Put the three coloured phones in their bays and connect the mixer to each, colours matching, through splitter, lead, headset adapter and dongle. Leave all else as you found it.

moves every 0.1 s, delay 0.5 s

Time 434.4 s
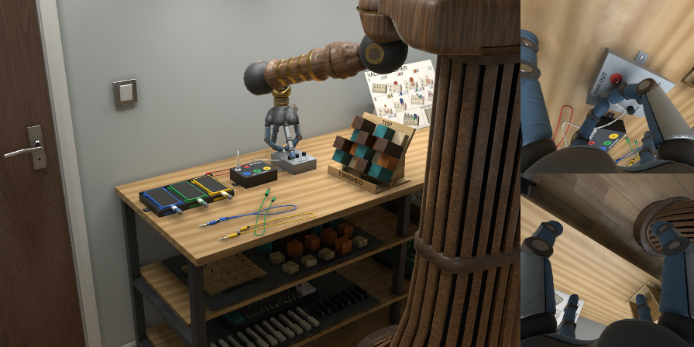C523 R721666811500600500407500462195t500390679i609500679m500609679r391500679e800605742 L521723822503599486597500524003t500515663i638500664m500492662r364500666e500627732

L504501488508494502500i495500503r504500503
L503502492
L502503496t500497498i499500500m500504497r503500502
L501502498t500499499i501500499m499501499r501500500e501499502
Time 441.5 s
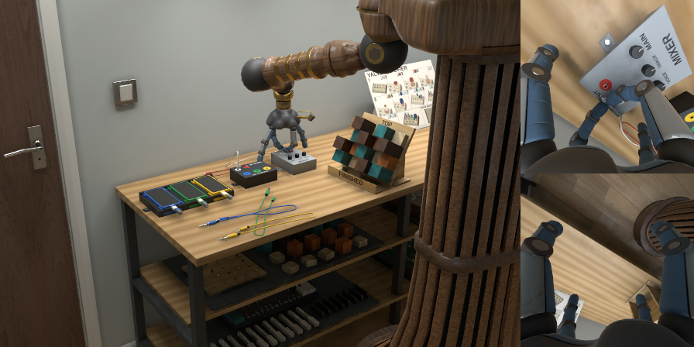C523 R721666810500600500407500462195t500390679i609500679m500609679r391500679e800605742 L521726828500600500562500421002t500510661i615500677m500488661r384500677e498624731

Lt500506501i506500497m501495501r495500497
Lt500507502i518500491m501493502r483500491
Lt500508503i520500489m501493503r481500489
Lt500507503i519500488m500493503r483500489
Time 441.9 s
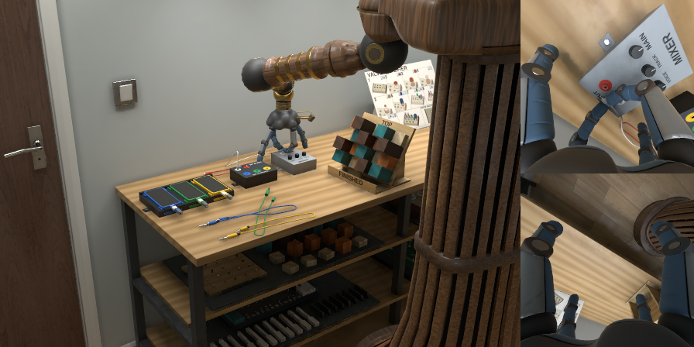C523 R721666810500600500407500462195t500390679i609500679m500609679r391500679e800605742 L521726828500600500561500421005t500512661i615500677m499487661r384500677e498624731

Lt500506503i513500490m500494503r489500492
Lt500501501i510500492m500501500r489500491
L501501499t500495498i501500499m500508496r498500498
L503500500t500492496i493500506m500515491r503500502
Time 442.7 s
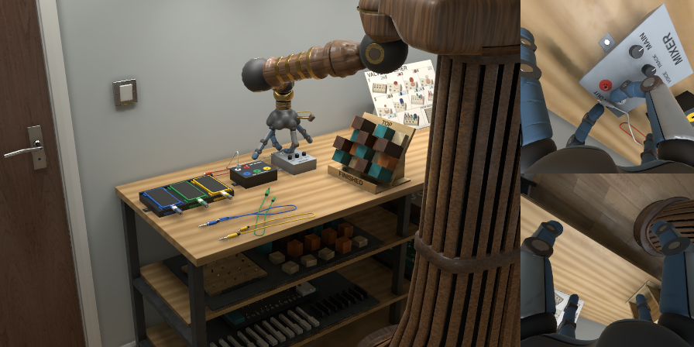C523 R721666810500600500407500462195t500390679i609500679m500609679r391500679e800605742 L521726828500600499561499421021t500520661i643500660m500480662r358500661e498624731

Lt500503503i509500492r495500496
Li505500496m501500500r495500495
Lt500502502
Lt500503502r496500496
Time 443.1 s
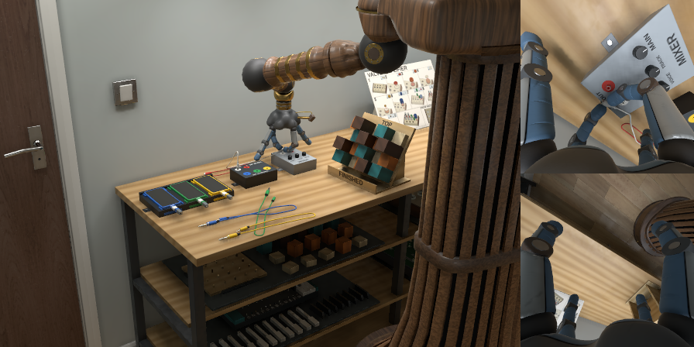C523 R721666811500600500407500462195t500390679i609500679m500609679r391500679e800605742 L522727830500600499561500421014t500515660i636500666m499482662r365500667e499625732

Lm500501499
L499500499500499500500t500500502m500504499
L499501498500495500500t500496501m499506499r496500496
L499501498501492500500m499501500
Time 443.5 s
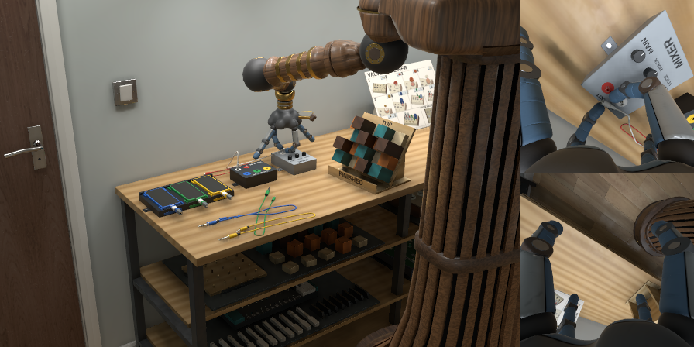C523 R722666810500600500407500462195t500390679i609500679m500609679r391500679e800605742 L523726829500600500561500421019t500518662i647500657m500480664r358500661e499625732

L499502498500493500500t500495500
L499501497500497500500t500496501m499501498
L499501498t500496501
Lt500496501
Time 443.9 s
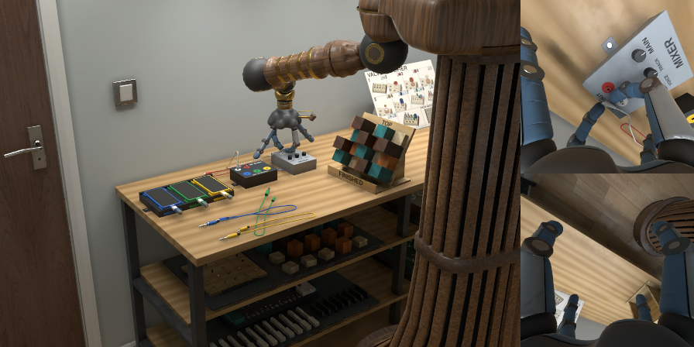C523 R721666810500600500407500462195t500390679i609500679m500609679r391500679e800605742 L522726829500600499563499422018t500518662i644500659m501480664r358500661e499625732

Lt500496501
Lt500499501
Lt500500499i500500499m499508495r496500497
Lt500497496i497500503m499513491r500500499
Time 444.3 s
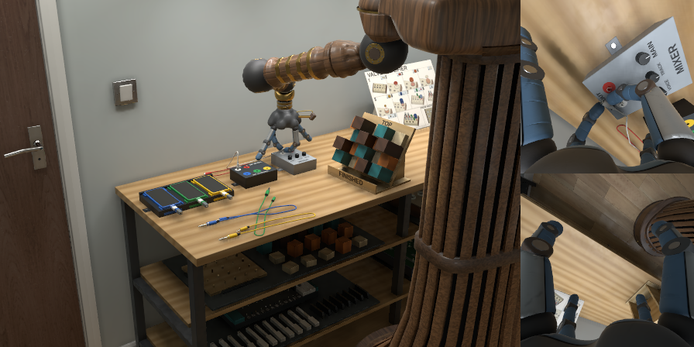C523 R721666810500600500407500462195t500390679i609500679m500609679r391500679e800605742 L522726829500600500568499427012t500511662i644500659m501480664r359500662e499625732

Lt500494494i493500506m499517488r504500503
Li492500506r508500506
L501499497t500496497i491500506r508500506
Li493500505r508500506
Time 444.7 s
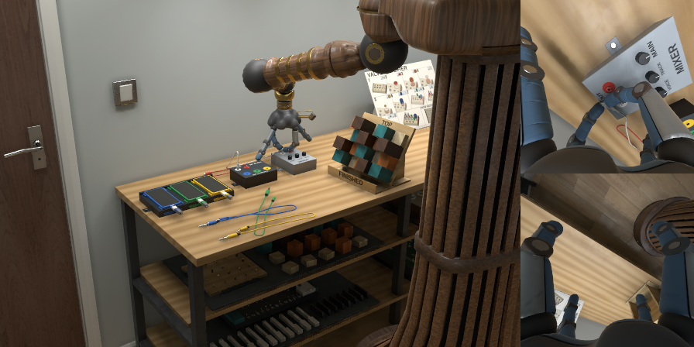C523 R721666810500600500407500462195t500390679i609500679m500609679r391500679e800605742 L522726829500600500568499427008t500507662i644500659m501479664r359500662e499625732

L500498498i492500505r508500505
L500497499i492500505r508501505
L499494500r508500505
L499491501i494500503r508500505
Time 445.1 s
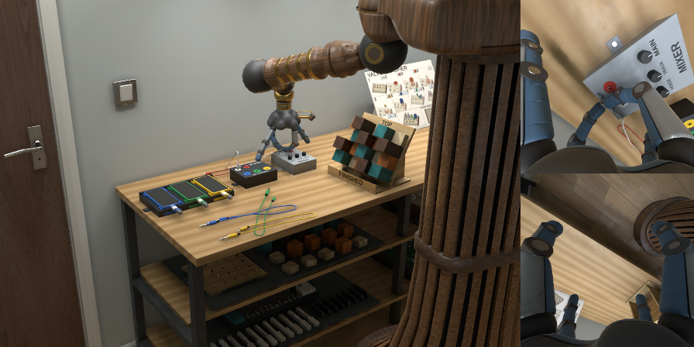C523 R721666811500600500407500462195t500390679i609500679m500609679r391500679e800605742 L522727830500600500568500427004t500505659i636500666m501482663r363500665e499625732

L501489503499497501500t500495497i495500502r508500504
L504490506498494501500i495500502m499513491r505500502
L508494510498489502500i495500502r503500501e514494519
L511498512497485503500t500494496i495500502r504500501
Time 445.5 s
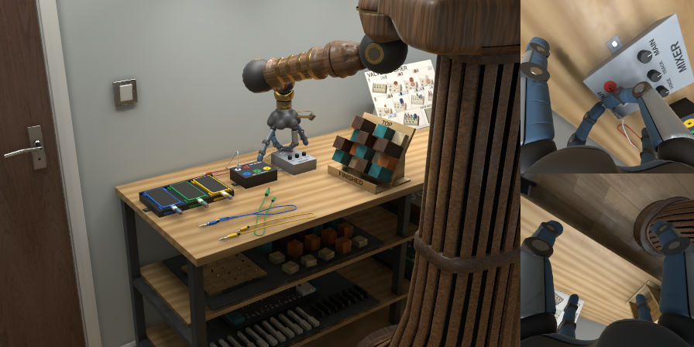C523 R721666811500600500407500462195t500390679i609500679m500609679r391500679e800605742 L522726830500600500568500427004t500505659i626500672m501482663r372500671e499625732

L512498513496483503500
L512498513496483503500
L512498513496483503500
L512499512496484502500
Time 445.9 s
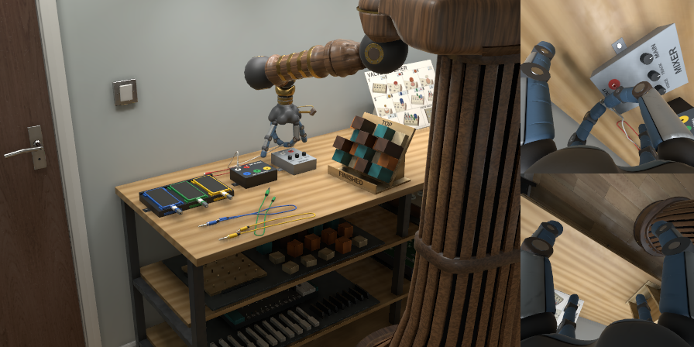C523 R721666810500600500407500462195t500390679i609500679m500609679r391500679e800605742 L523722832499600498573499432003t500507660i620500675m501484662r381500676e500623734

L509502509497488502500
L506505505498492502500
L503507502500496501500
L500508500
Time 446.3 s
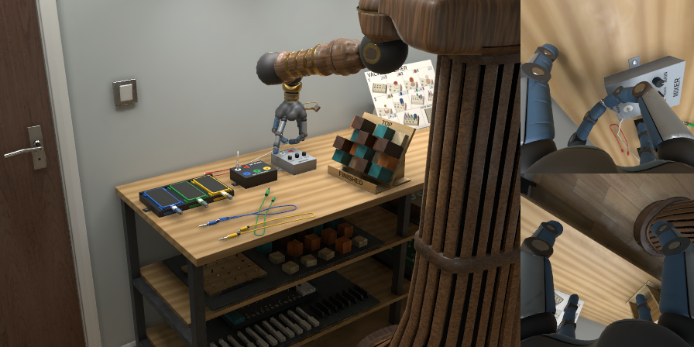C523 R721666811500600500407500462195t500390679i609500679m500609679r391500679e800605742 L529722838496599491588499453003t500506660i616500677m501484662r385500677e509623744

L499505499
hold
hold
L500499498
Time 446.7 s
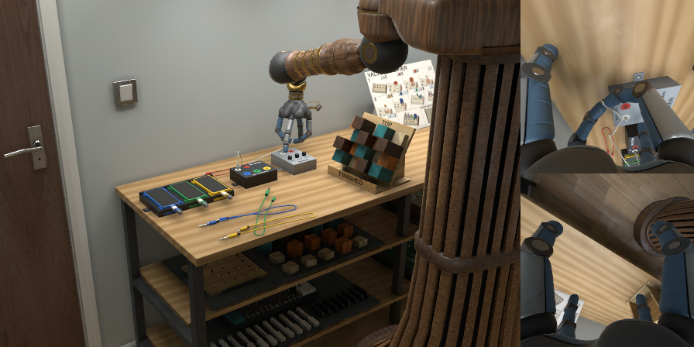C523 R721666811500600500407500462195t500390679i609500679m500609679r391500679e800605742 L532723842496599485595500469003t500506660i616500677m501484662r385500677e520624752

hold
L499496497
L499493495t500493495
L500493493501503499500e493494497
L501495491502508498500
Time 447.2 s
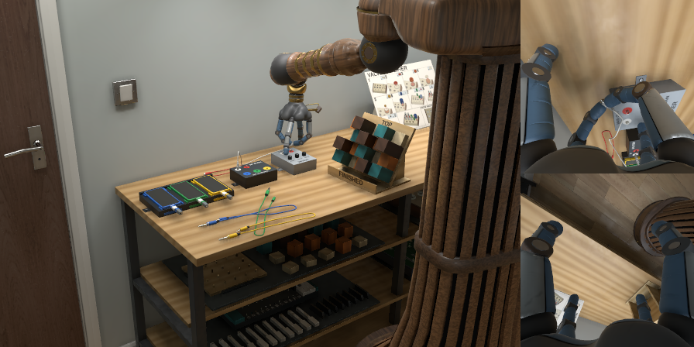C523 R721666810500600500407500462195t500390679i609500679m500609679r391500679e800605742 L532725842496599486595500469003t500506660i616500677m501484662r385500677e521625753

L500497489503512498500
L500499488504514498500
L500500489505515497500
L501500489505516497500
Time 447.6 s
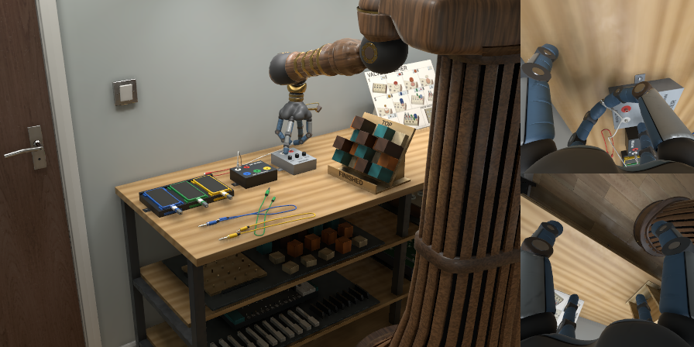C523 R721666811500600500407500462195t500390679i609500679m500609679r391500679e800605742 L532724842495599486595500469003t500506660i616500677m501484662r385500677e519624752

L500500489504515497500
L500500490504513497500e488501488
L500502493503508498500
L500504496501503499500
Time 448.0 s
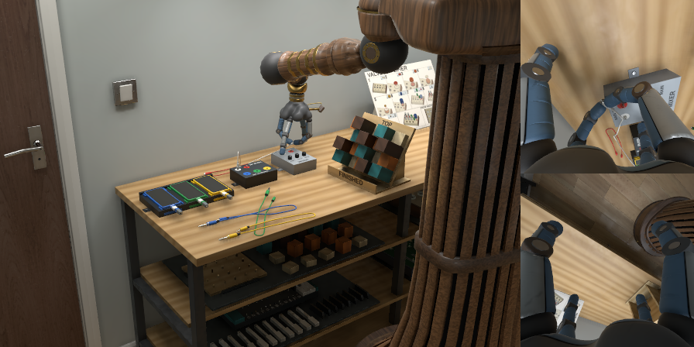C523 R721666810500600500407500462195t500390679i609500679m500609679r391500679e800605742 L533723838496600491588500453003t500506660i616500677m501484662r385500677e511623746

L499506498
L499505499t500495496m499510493
L500502499t500498499m500504498
Lt500501500m500499500
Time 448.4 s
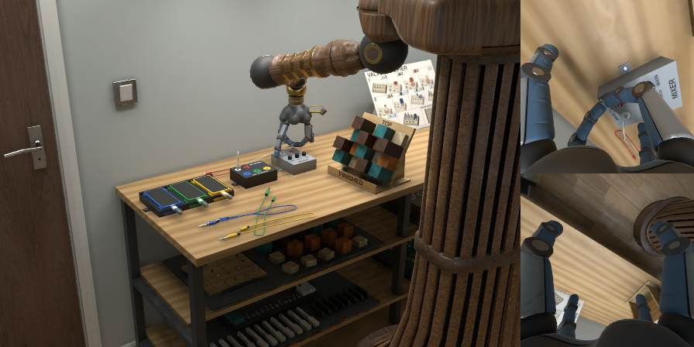C523 R721666810500600500407500462195t500390679i609500679m500609679r391500679e800605742 L533723834499600499575500434003t500506660i616500677m501484662r385500677e504624738

Lt500501500
Lt500502499m500498499
Lt500502499m500498499
Lt500504500i502500499m500497500r498500499
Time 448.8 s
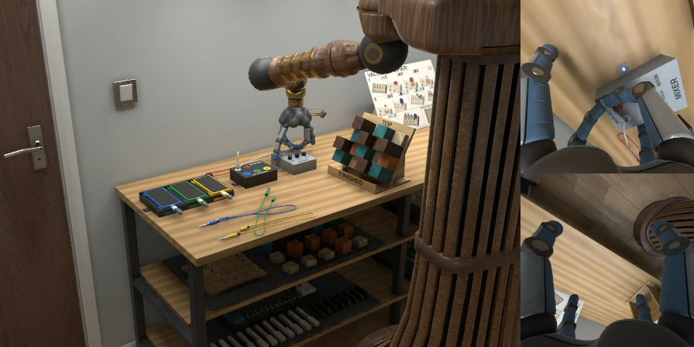C523 R721666811500600500407500462195t500390679i609500679m500609679r391500679e800605742 L533726833500600500574500432003t500506660i616500677m501484662r385500677e503625737

Lt500504500i504500498r496500498
Lt500507501i515500492m499500500r483500491
L499499499t500506502i516500491r481500490
L498499499i515500491m499502500r483500490
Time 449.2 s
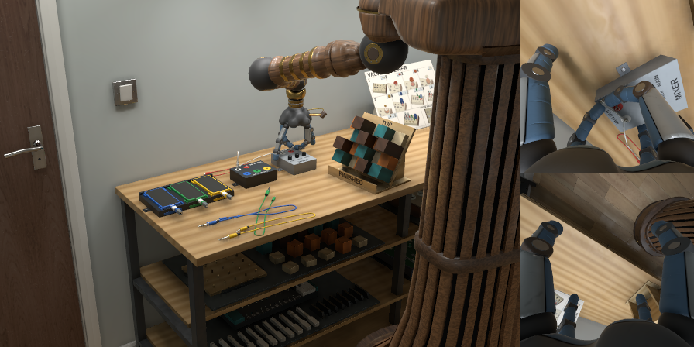C523 R721666810500600500407500462195t500390679i609500679m500609679r391500679e800605742 L533726833500600500574500432007t500508661i616500677m501482663r385500677e503625737

L497499499i513500492m500502500r488500492
L496499499t500501501i511500492r490500493
L497499499i509500493r492500494
L498499499i505500496r496500496
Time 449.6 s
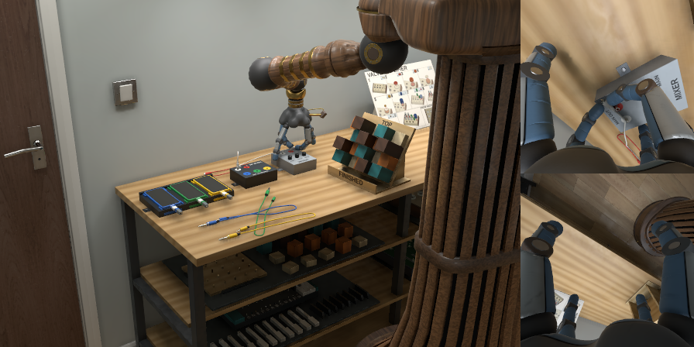C523 R721666811500600500407500462195t500390679i609500679m500609679r391500679e800605742 L533726833500600500574500432014t500513660i621500674m501479663r379500674e503625737

Lr498500498
Li505500496r498500498
hold
L499501498
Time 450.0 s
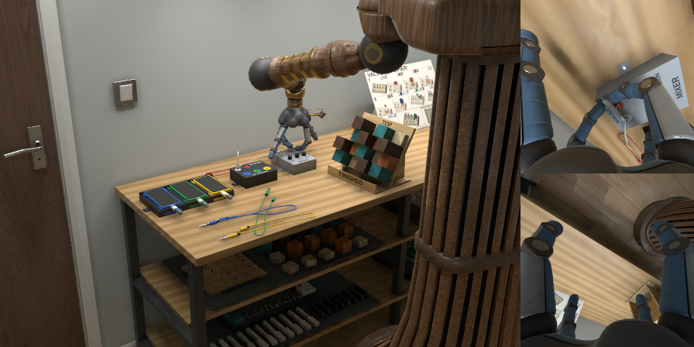C523 R721666810500600500407500462195t500390679i609500679m500609679r391500679e800605742 L532726834500600500574500432017t500517662i641500662m500481663r359500662e503625737

L497502497t500498500m500502500
Lt500495500m500505500
hold
Lt500496501m500504501
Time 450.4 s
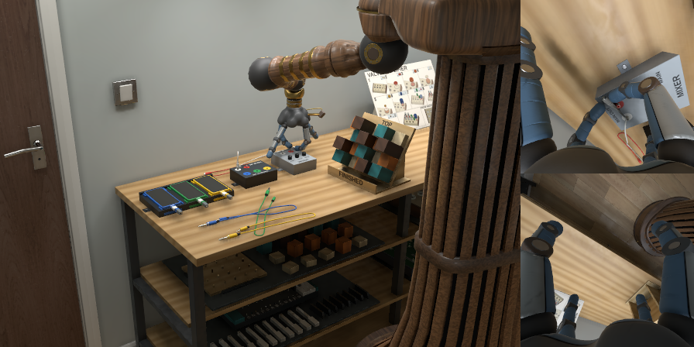C523 R721666810500600500407500462195t500390679i609500679m500609679r391500679e800605742 L532726834500600500574500432017t500518663i645500658m500482662r355500658e503625737

Lt500496501m500504501
Lt500499500m500502499
Lt500497496i499500501m500507494r505500504
Lt500493493i495500504m500512489r508500506
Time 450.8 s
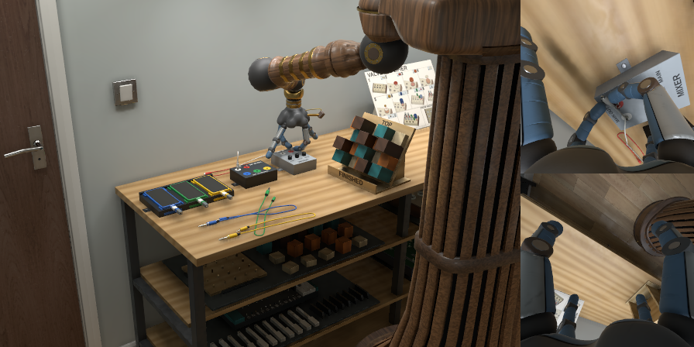C523 R721666810500600500407500462195t500390679i609500679m500609679r391500679e800605742 L531726833500600500574500432012t500515662i644500659m500484662r354500658e503626737

Lt500492493i491500507m500513489r508500506
L500499499i491500507m500512491r508500506
L500499499t500493495i492500506r508500506
Li492500505r508500505
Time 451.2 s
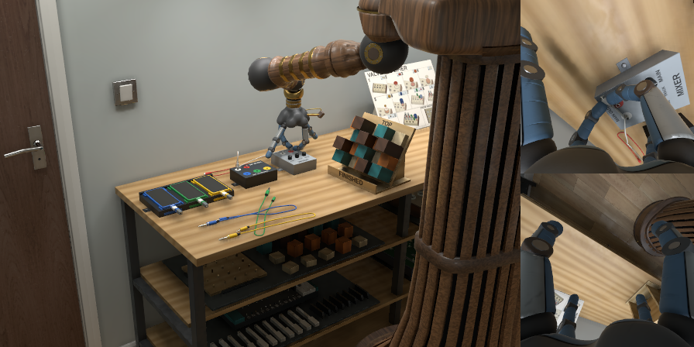C523 R721666810500600500407500462195t500390679i609500679m500609679r391500679e800605742 L531726833500600500574500432005t500511663i644500659m500487663r354500658e503625737

L500500499i492500505r508500505
Li492500505r508500505
L499500498i492500505r508500505
Lr508500504
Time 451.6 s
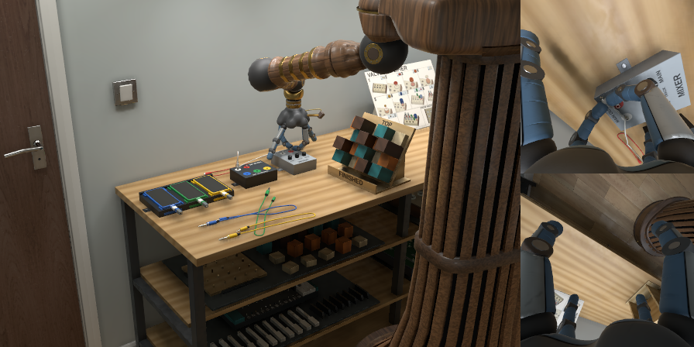C523 R721666811500600500407500462195t500390679i609500679m500609679r391500679e800605742 L531726833500600500574500432003t500511661i636500665m500488661r363500664e503626737

Lr509500504
hold
L500500499
Lt500494496m499511493r502500501
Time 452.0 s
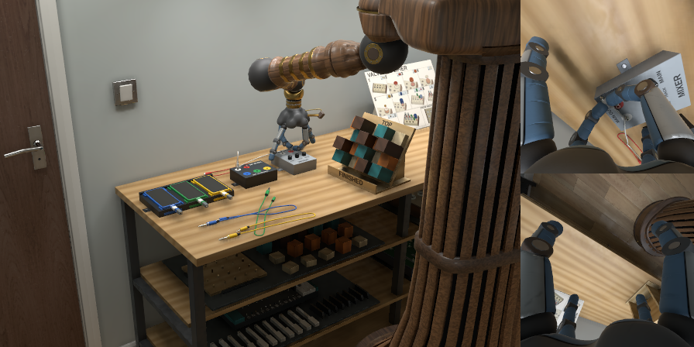C523 R721666810500600500407500462195t500390679i609500679m500609679r391500679e800605742 L531726833500600500574500432003t500511661i627500672m500488661r373500671e503626737

L500497499t500495497m499510494
L500493499t500496497m499508494r501500501
L500490504498495501500t500496497m500508495
L501490509496489503500m500507495
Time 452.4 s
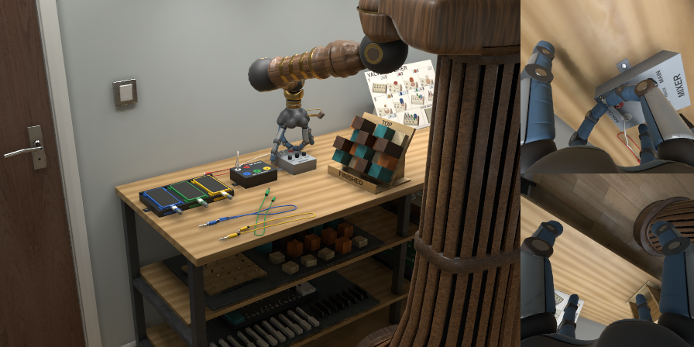C523 R721666810500600500407500462195t500390679i609500679m500609679r391500679e800605742 L531726833500600500574500432003t500510661i621500675m501488661r383500676e503626737

L503493511496485503500t500496497
L503497512496484503500
L502500511495483503500m500506495
L502501511495483503500e530498525
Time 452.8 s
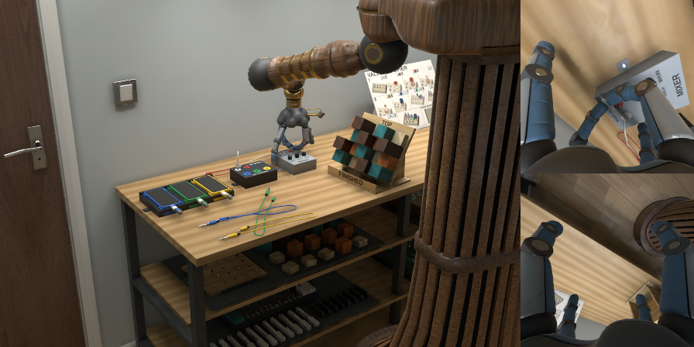C523 R721666811500600500407500462195t500390679i609500679m500609679r391500679e800605742 L531725833500600500574500432003t500511661i621500675m500488661r384500677e503625737

L502502509497487502500
L501503506498491502500t500497498m500506496
L500505501499495501500
L500506499
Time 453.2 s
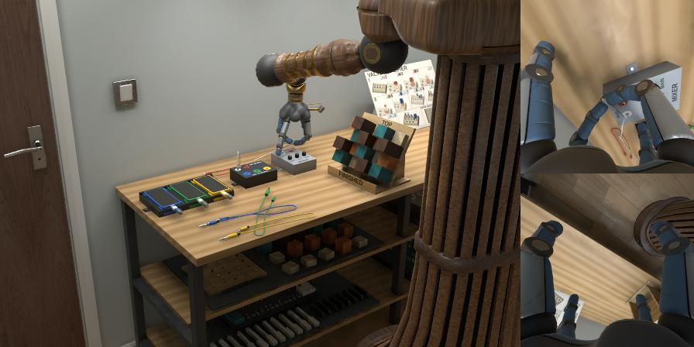C523 R721666811500600500407500462195t500390679i609500679m500609679r391500679e800605742 L532723838496600493586500449004t500511661i621500675m500488662r385500677e510624745

L499504498t500496498
hold
hold
L499501499
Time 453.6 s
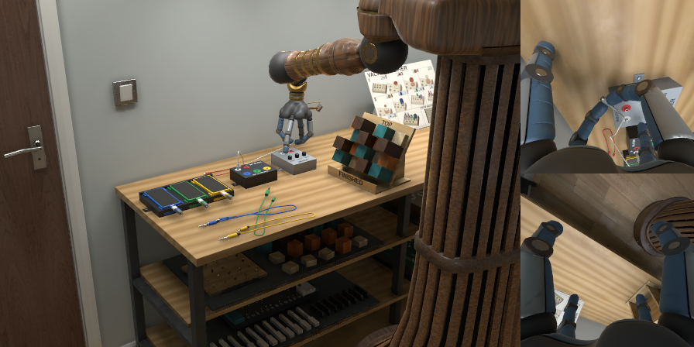C523 R721666811500600500407500462195t500390679i609500679m500609679r391500679e800605742 L533724842495599486595500468004t500511661i621500675m500488661r385500677e520624753

L499503499t500497498m499505497
L499504498t500498498i500500499r499500500
L499503498t500498499i502500498m500503498r496500498
L499503498t500499499m500503498r494500497
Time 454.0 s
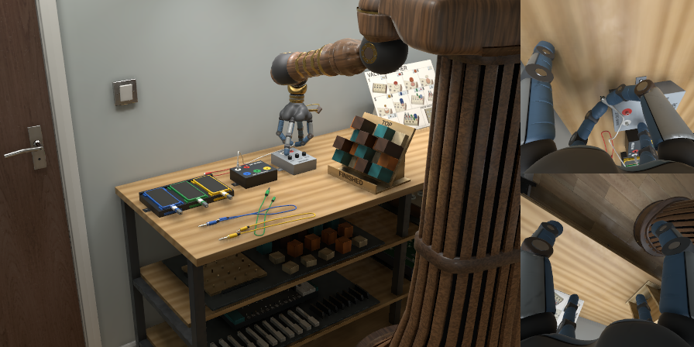C523 R721666810500600500407500462195t500390679i609500679m500609679r391500679e800605742 L533726842495599486595500470004t500511662i621500675m500488662r385500677e522625753

L500504497i505500497r492500496
L499505497i506500497m500502499r491500495
L499505496i507500496r492500496
L499503495i506500496r494500496
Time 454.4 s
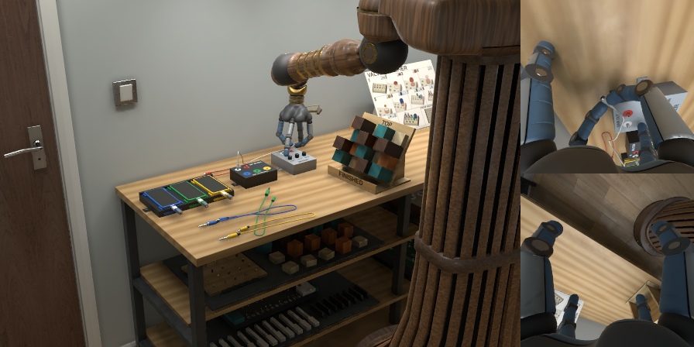C523 R721666810500600500407500462195t500390679i609500679m500609679r391500679e800605742 L533727842495599485595500469004t500511662i621500675m500487662r384500677e522626753

L499502495t500499500i505500496r495500497
L499501496i505500497r496500498
Lr497500498
Li503500498r499500499
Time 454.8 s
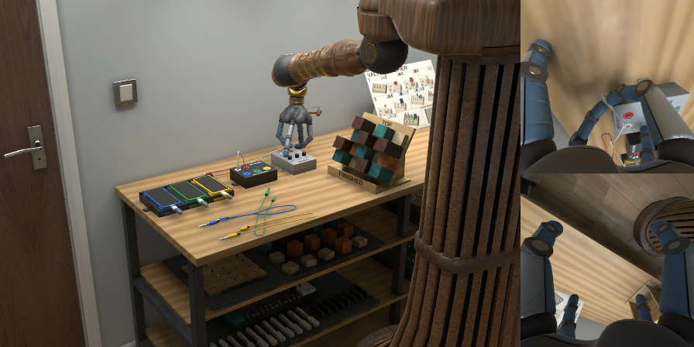C523 R721666810500600500407500462195t500390679i609500679m500609679r391500679e800605742 L532729842495599485595500469005t500512662i625500672m500487662r375500672e523627754

Lm498502499r497500497
Li501500499r498500499
Li502500499r499500499
hold
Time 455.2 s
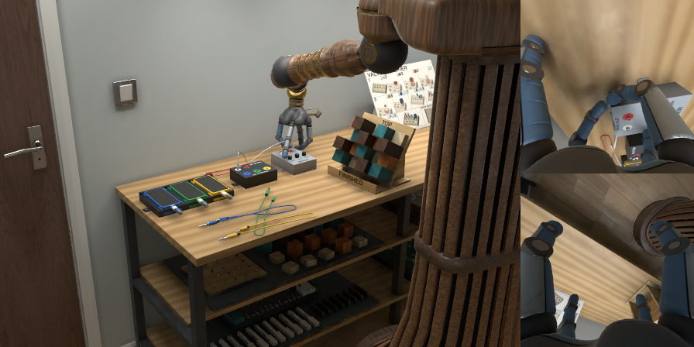C523 R721666810500600500407500462195t500390679i609500679m500609679r391500679e800605742 L532730841495599485595500469005t500511662i632500668m501487663r366500667e522627753

Lr499500499
L500500498r499500499
L499501497
L499502497
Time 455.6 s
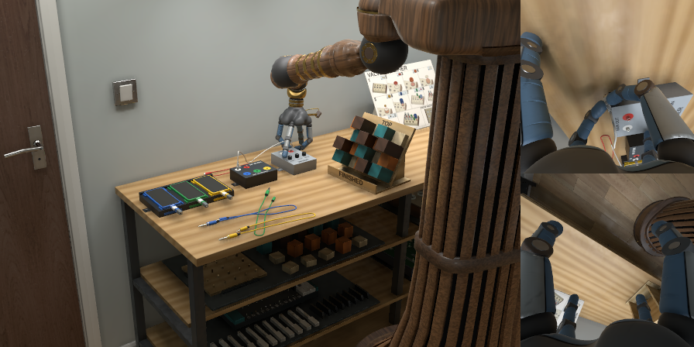C523 R721666811500600500407500462195t500390679i609500679m500609679r391500679e800605742 L532730841495599486595500469005t500511662i635500666m501487663r363500665e522627752

hold
L500500497
hold
hold
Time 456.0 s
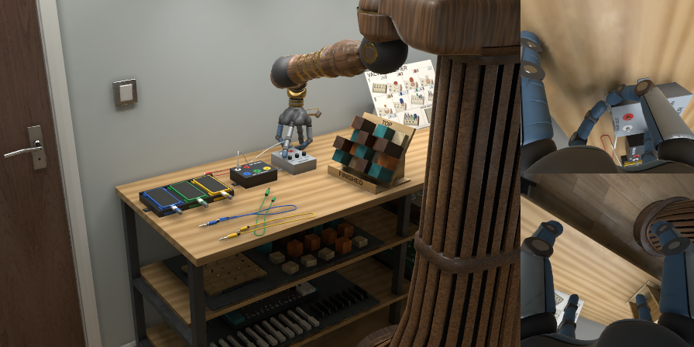C523 R721666811500600500407500462195t500390679i609500679m500609679r391500679e800605742 L532730841495599486595500469005t500511662i637500665m501487663r363500665e522627752

hold
hold
L501500499
L501500500
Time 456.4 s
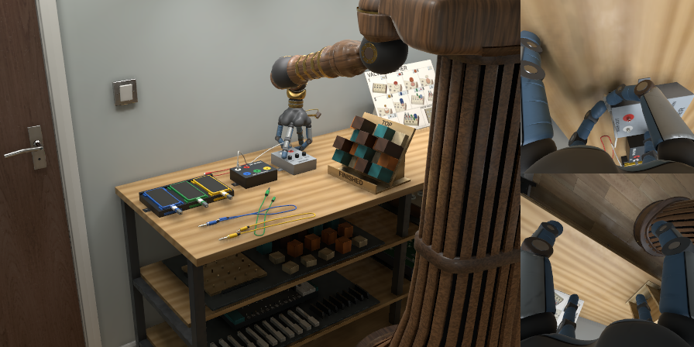C523 R721666811500600500407500462195t500390679i609500679m500609679r391500679e800605742 L532731841495599485595500469006t500511662i637500665m501486663r363500665e522628752

hold
L501499498
L500499497t500501500m499504497
L500499496
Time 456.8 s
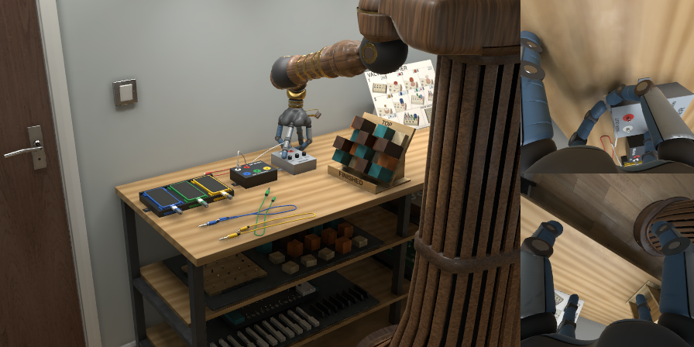C523 R721666811500600500407500462195t500390679i609500679m500609679r391500679e800605742 L532731841495599485595500469006t500511662i637500665m501486663r363500665e521628752

L500499496
Lt500499499m499503498
L500499497
hold
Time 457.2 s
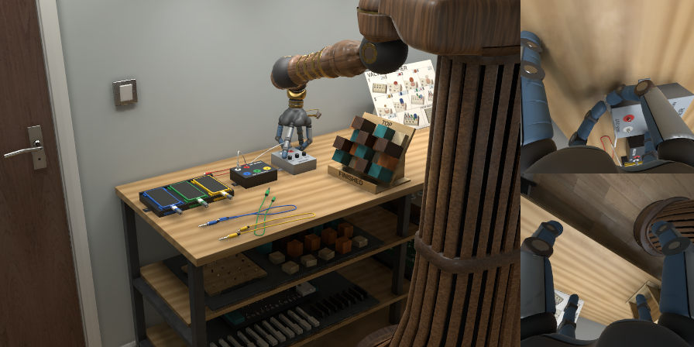C523 R721666811500600500407500462195t500390679i609500679m500609679r391500679e800605742 L532731841495599485595500469006t500511662i637500665m501486663r363500665e522628752

Lt500499500
Lm497503498
hold
hold
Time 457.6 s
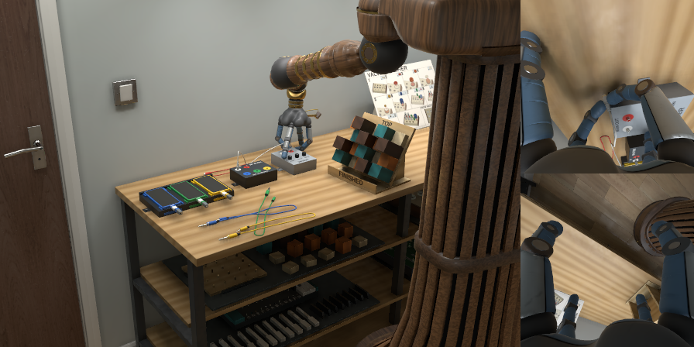C523 R721666811500600500407500462195t500390679i609500679m500609679r391500679e800605742 L532731840495599485595500469007t500512662i637500665m502486663r363500665e521628752

L500499498t500496497m498509494
L499499499t500492494i497500502m498516488r504500503
L499498499t500487489i494500504m498523481r507500505
Lt500486489i492500505m498522481r508500505
